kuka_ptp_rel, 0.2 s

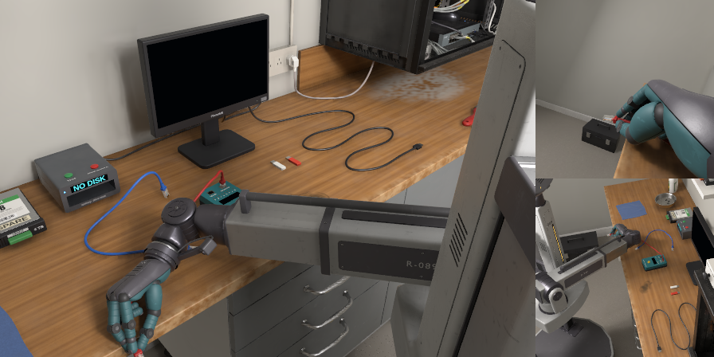R joints -78 84 147 73 -83 -63, -30 648 5, -67 -11 -73, -62 63 47, 1, tips 16 41 121, 23 59 122, 6 56 123, -8 29 69, -17 31 60. Torso joints 460. Camera -504 400 636, 84 7 -54, 8 -100 0

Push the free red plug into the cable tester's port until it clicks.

PTP_REL {A1 -0.02, A2 1.91, A3 -7.3, A4 -1.10, A5 1.01, A6 1.26}
GRIP(0.1)
SET_thumb({thumb_x 0.1, thumb_y 3.1, thumb_z -1.8})
SET_index({index_x 0.0, index_y -1.2, index_z -0.5})
SET_middle({middle_x 0.3, middle_y -0.9, middle_z 0.0})
